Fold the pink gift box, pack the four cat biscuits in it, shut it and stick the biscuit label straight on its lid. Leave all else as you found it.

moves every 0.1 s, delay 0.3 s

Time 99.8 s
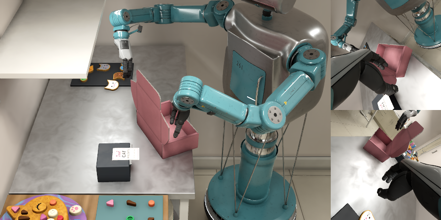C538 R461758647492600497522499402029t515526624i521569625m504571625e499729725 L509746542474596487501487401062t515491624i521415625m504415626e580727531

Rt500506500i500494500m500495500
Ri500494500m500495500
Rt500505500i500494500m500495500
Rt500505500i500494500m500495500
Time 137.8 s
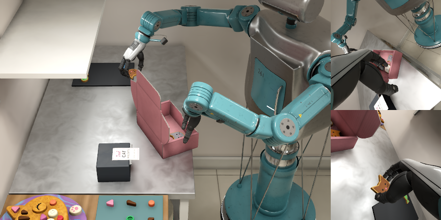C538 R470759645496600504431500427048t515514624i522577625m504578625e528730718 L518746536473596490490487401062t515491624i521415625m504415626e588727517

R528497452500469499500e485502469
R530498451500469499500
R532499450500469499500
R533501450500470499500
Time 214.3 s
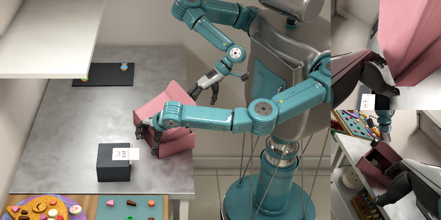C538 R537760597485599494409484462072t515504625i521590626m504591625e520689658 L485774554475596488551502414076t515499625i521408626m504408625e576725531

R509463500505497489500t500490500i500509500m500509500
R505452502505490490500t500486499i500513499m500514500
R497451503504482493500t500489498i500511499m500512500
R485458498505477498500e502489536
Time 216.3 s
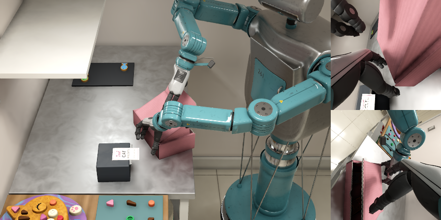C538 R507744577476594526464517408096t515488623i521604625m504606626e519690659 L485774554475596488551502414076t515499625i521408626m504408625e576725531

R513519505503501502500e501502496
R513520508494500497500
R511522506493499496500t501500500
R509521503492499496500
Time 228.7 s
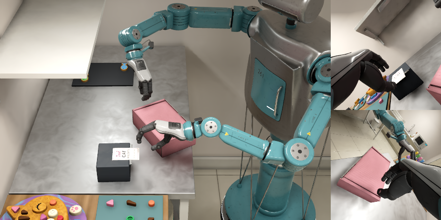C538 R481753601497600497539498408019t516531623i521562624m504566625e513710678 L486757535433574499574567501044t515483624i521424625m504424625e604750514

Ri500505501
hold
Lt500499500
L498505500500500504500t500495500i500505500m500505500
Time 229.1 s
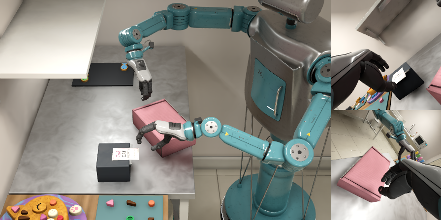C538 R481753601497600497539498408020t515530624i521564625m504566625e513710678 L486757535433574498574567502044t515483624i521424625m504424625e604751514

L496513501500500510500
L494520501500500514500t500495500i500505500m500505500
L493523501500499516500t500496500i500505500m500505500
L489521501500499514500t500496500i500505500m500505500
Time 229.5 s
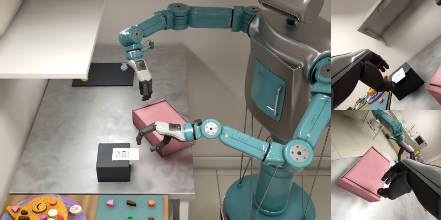C538 R481753601497600497539498408024t515528625i521566625m504567626e513710678 L484760536427568498568573502036t515479624i521428625m504428625e605755517

L484516500499499508500t500496500i500505500m500505500
L482508500499499504500t500495500i500505500m500505500
L486503500t500495500i500505500m500505500
L492501500500500500500t500495500i500505500m500505500
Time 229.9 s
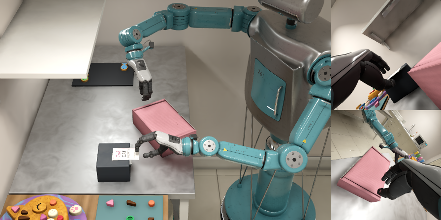C538 R481753601497600497539498408024t515528625i521566625m504567626e513710678 L480767536417556497556583502027t515475625i521433625m504433625e604768531

Lt500495500i500505500m500505500
L499500500t500495500i500505500m500505500
Lt500495500i500505500m500505500
Lt500495500i500506500m500505500
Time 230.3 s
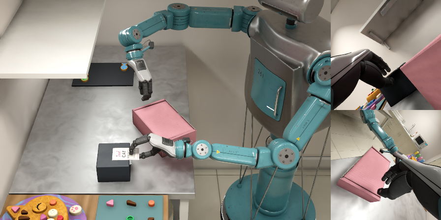C538 R481753601497600497539498408024t515528625i521566625m504567626e513710678 L476768536416554497554584502013t516468625i521440626m504440625e600767535

Lt500495500i500506500m500505500
Lt500495500i500503500m500501500
Lt500498499i500503499m500501499
Lt500495498i500506498m500503499
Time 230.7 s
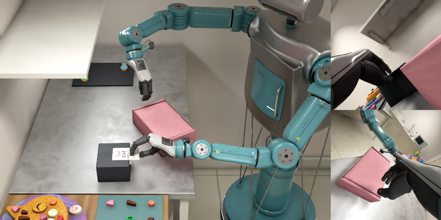C538 R481753601497600497539498408024t515528625i521566625m504567626e513710678 L475768536416554497554584502004t516464625i521445626m504444626e600767535

Lt500491496i499509496m501505497
L500499500t501489496i499511496m501506498
L501498500i499510496
L502494501t501492497
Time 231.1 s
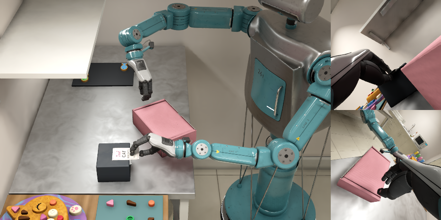C538 R481753601497600497539498408024t515528625i521566625m504567626e513710678 L475767536416554497554584502000t516460624i521446626m504445625e600767535

L504490502m500504498
L505489502t501491497i499509496m500505497
Lm500504498
hold
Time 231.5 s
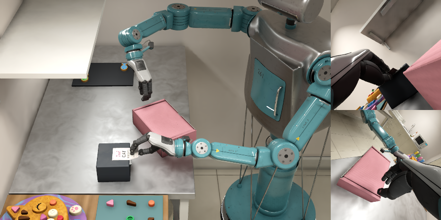C538 R481753601497600497539498408024t515528625i521566625m504567626e513710678 L476765536416555497555584502000t516459623i521448625m505447625e601767533

Li500508497
hold
hold
L506482505
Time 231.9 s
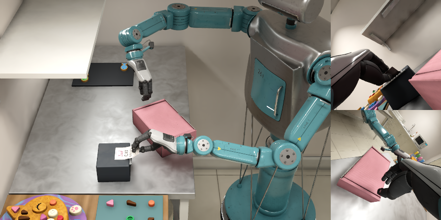C538 R481753601497600497539498408024t515528625i521566625m504567626e513710678 L476764536416555497555584502000t516459623i521448625m505447625e601766532

L513466512500498500500
L520468528500494501500
L523481542500489501500e506525535
L523492550500486501500e505528549
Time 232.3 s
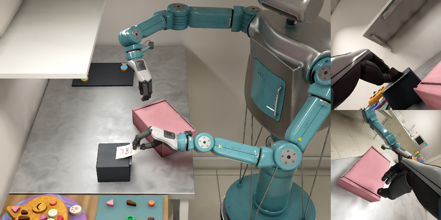C538 R481753601497600497539498408024t515528625i521566625m504567626e513710678 L479757538416554496554584502000t516459623i521448625m505447625e602765530

L524497553499484502500e503522549
L524500554499483502500e499514542
L523500553500484502500e495507539
L521500550500485502500e491501534
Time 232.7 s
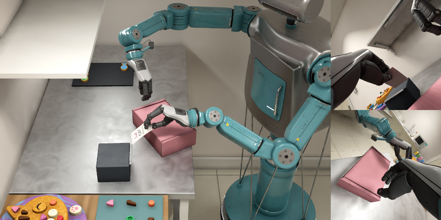C538 R481753601497600497539498408024t515528625i521566625m504567626e514710678 L489752558418553480552585512000t516459623i521448625m505447625e604776547

L520500546499486501500e486495526
L515500535499489501500e485492517
L510500523499493501500e487492510
L505500511500496500500e493496505
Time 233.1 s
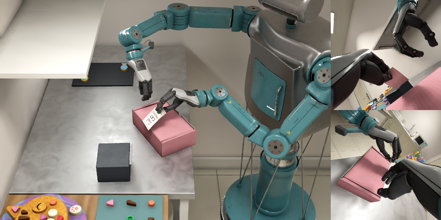C538 R481753601497600497539498408024t515528625i521566625m504567626e514710678 L498751579423551462545586523000t516459623i521448625m505447625e601776561

hold
hold
hold
hold
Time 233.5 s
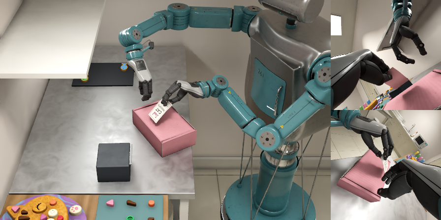C538 R481753601497600497539498408024t515528625i521566625m504567626e514710678 L501751585425550456543587526000t516459623i521448625m505447625e597774564

hold
L500501500
L499501500
hold
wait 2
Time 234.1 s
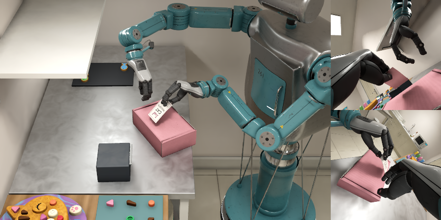C538 R481753601497600497539498408024t515528625i521566625m504567626e514710678 L501752585425550456543587526000t516459623i521448625m505447625e597774564

L499505502500498500500e497498501
R501501497 L498510503500497500500e495496502
R508505482 L498512502500497499500e496497500
R517510465 L500511501e498498497
R523513454 L503511501502500498500e500499496
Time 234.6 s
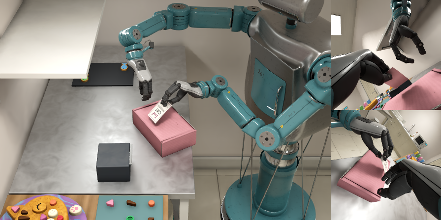C538 R481753601497600497539498408024t515528625i521566625m504567626e514710678 L501753586426550455543587526000t516459623i521448625m505447625e596774564

R523515455 L505511501503500496500e500500496
R516521470 L505510503503500494500e499500498
R508526486500500500500 L504509503503500494500e499499498
R502522496 L503507503503500495500e498498498
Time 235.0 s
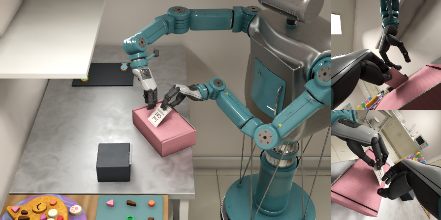C538 R488758586497600497539498408024t515528625i521566625m504567626e514712667 L501758586428553454544585529000t516459623i521448625m505447625e595773563

R501516500 L502505501503500496500e497498497
R500508501 L501503500502500497500t502492497m500504497e498498498
R500508501
hold
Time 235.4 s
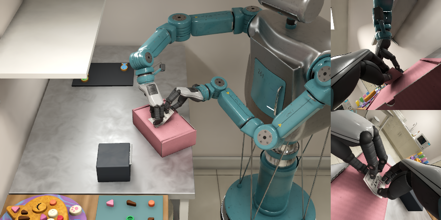C538 R492766580498600497539498408024t515527625i521566625m504567626e515716664 L503762587433560457551580532000t516459623i521448625m505447625e594772562

hold
Rt501500500 Lt501493498i499505498m500503499
Lt500498499i500502499m500501499
Lt500501500i500499500m500499500
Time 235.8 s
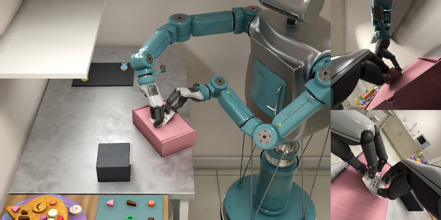C538 R492766580497600497539499408024t515527624i521566625m504567626e515715664 L503762588434562458552579533000t516459623i521449625m504448624e594772562

Lt500501500i500499500
Lt500502500i500498500m500498500
Lt500503500i500497500m500497500
Lt500507500i500492500m500493500
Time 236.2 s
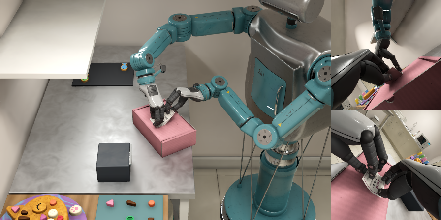C538 R492766580497600497539499408024t515527624i521566625m504567626e515715664 L503762588434562458552579533000t516460623i521448625m504447624e594772562

Lt500512501i500489501m500490501
Rt502500500m500500499 Lt499513500i500491500
Lt499511500i500495500m500495501
Lt499507500
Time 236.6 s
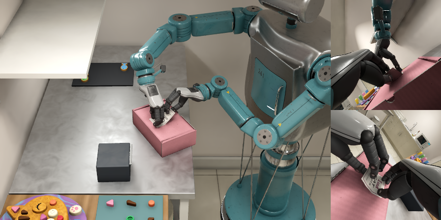C538 R492766580497600497539499408024t515527624i521566625m504567626e515715664 L503762588434562458552579533008t516465623i521442625m504442624e594772562

Rt501500500
Rt501504499i500498499m500499500
Rt501508499i500495499m500498500 L501500500t499500500
Rt501512497i500493498m500497499 L502499501t499499500e497497496
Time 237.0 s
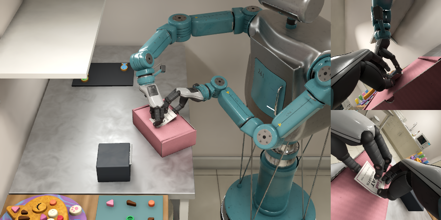C538 R492766580497600497539499408024t515527624i521566625m504566625e515715664 L503762587434562458552579533027t516477624i521435625m504435625e594772562

L503499502t499498500e495496494
Rt500508499 L504498502t499497500e495496495
Rt499492503i500507503m500503502 L505498503e496496496
Rt499488504i500509503m500503502 L506497504t499498500e497496496
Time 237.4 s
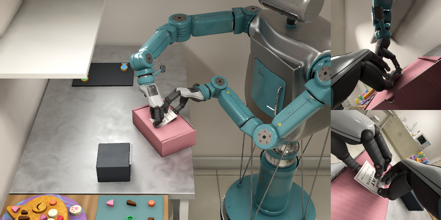C538 R492767580497600498539499408014t516533622i521560624m504564624e515716664 L504762588434562457552579533027t515477624i521435625m504435625e593771561

Rt498486503i500510503m500502501 L508496506t499498500e497497497
Rt497486503i500509502 L510496507e497497497
Rt497487502i500508501 L513497507500502499500t500498500e497496494
Rt497487502 L517498508500505498500e498496488
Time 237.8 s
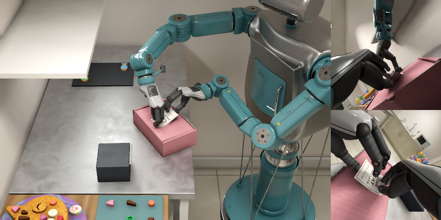C538 R492766579497600497539498408016t517534623i521563625m504566625e515716664 L506761589434561457552579533024t515474624i521435625m504435625e592770559

L517501506501512495500t501499500e504499478
Rt497488501 L513504502501519492500e510500468
Ri500500501 L511505500501523490500e513498462
Rt497490501i500499500 L510505500501524490500e514495461
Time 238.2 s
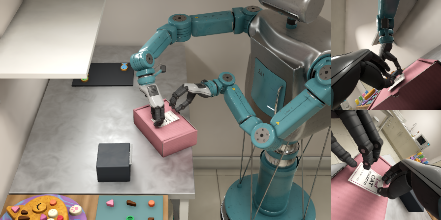C538 R492766579497600497539498408025t516528624i521570626m504566625e515716664 L513760593432563462555578530022t515472624i521435625m504435625e592769554

Ri500498500 L510505500501524490500e516494463
L509505499501523491500e516493465
Rt498494501i500497499 L509505499501523491500e513487464
Rt498495501i500497499 L509505500501524490500
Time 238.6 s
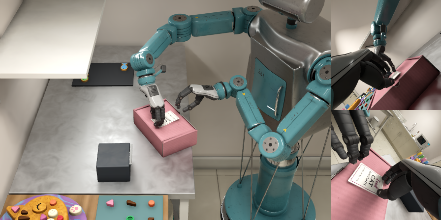C538 R493766579497600497539498408029t515524625i521570626m504566625e515716664 L518763594434574488574567506022t515472624i521435625m504435625e598767537

Ri500497499 L508506500501523491500
Rt498495501 L506508499502519492500
Rt498496501i500499500 L502511499501512494500
L498514498501506497500
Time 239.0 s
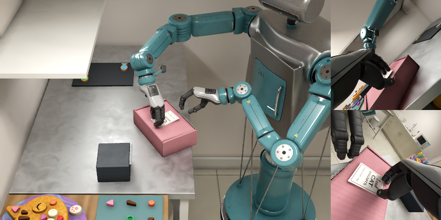C538 R492766579497600497539498408027t515525625i521567625m504566625e515715664 L523765595443581508580558483022t515472624i521435625m504435625e603760523

L495516498
Rt498496501 L495515498
L496513498
Rt498497501 L497510499
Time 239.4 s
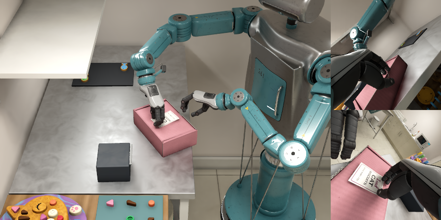C538 R492766579497600497539499408025t515526625i521566625m504566625e515715664 L524770595450585518580553471022t515472624i521435625m504435625e606758518

L498506499m500499500
Rt498497500
hold
Lm499498501
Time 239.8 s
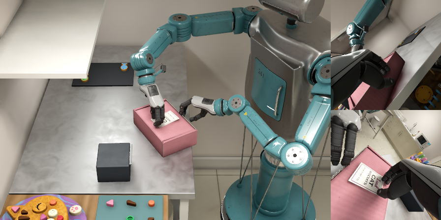C538 R492766580497600497539499408025t515526625i521566625m504566625e515715664 L523774594450585518580553471021t515472624i521435625m505436625e608759519

hold
R502508503t499498500
R507508504 Lm499497501
R510508505
R511507507t504498501 Lm500497502
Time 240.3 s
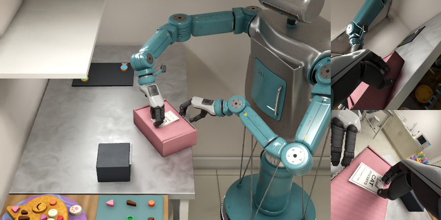C538 R493766580497600497539499408025t514526624i521566625m504566625e515715664 L523774594450585518580553471021t515472624i521435625m504436625e608759519

R513507509t506499501
R514507509t507499501
R515507510t508499501 Lm499496501
R516507510t509500501
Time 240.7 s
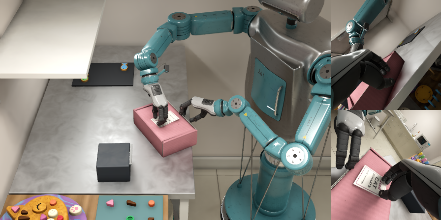C538 R496767581496600497539499408025t510526624i521566625m504566625e514715669 L523774594450585518579553471021t515472624i521435625m504436625e608759519

R515507510
R514506509t508500501 Lm499496502
R512506508t507499501 Lm500495502
R510506507e500498509
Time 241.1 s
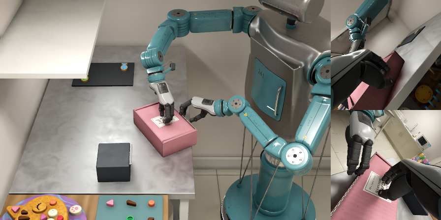C538 R502767585496600497539499408024t513527624i521566625m504566625e513715675 L523774594450585518579553471021t515472624i521435625m504436625e608759519

R508506506
R506506505
Lm499495502
Rt504497501
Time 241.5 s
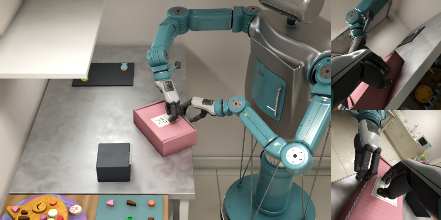C538 R507767588496600497539499408023t516528624i521566625m504566625e513713679 L523774594450585518580553471022t515472624i521435625m504435625e608760519

Rt503497501
hold
Rt501497500
R500503501t500495500i500503500m500503500 L499499497t500503500i500497500m499491501
R499488502500501499500t499489500i500508500m500508500 L509490491499501499500t500508500i500491500m499485501
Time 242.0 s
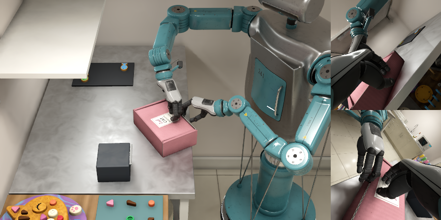C538 R508767588497600497539499408024t518527625i521566625m504566625e513713679 L523774594450585518580553471022t515472624i521435625m504435625e608760519

R497471504t499481500i500513500m500513500 L518478483499502498500t500514500i500486500m500479500e509478477
R490465515t498483499i500515500m500515500 L518474471497505495500t500516500i500484500m501483499e510460466
R482471528500501500500t498491499 L511476460495507491500m501494499
R475480537t498498500 L505478454494508488500m500501499
R473485540500500500500e505496527 L503477453494508487500
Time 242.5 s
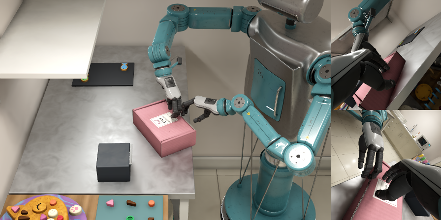C538 R507759590498600497539498408047t517514625i521576625m504576625e514709682 L528768589452586518580551469046t515482624i521424625m503417626e611750510

R473488542e505495524 L503477452493508487500
R473489542 L503478453494508488500
R475490539 L503480457495508489500
R478491533 L503482463495507490500
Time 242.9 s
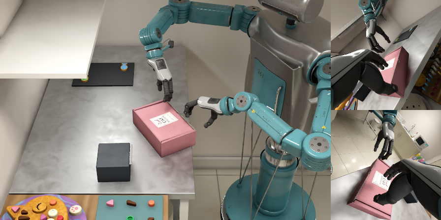C538 R496751606497600497538498407060t515509625i521584625m504584625e515707693 L531759569469594514583534455060t515491624i521416625m504415625e617727498

R484493524 L503487474496506492500
R490496516 L502492483498504494500
R495499508 L501497492
L500499498
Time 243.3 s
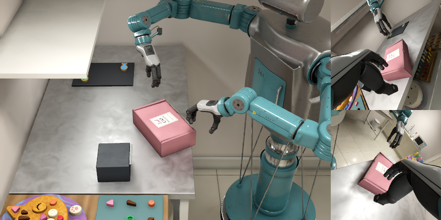C538 R486746621497600497538498407060t515509625i521584625m504584625e517707700 L533751551485598509581518445060t515491624i521416625m504415625e620718496

L500500500
hold
hold
hold
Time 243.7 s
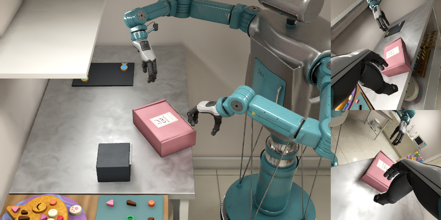C538 R484746624497600498538499407060t515509625i521584625m504584625e517707700 L534749548489599509581514442060t515491624i521416625m504415625e620717496

hold
R500500499
hold
hold
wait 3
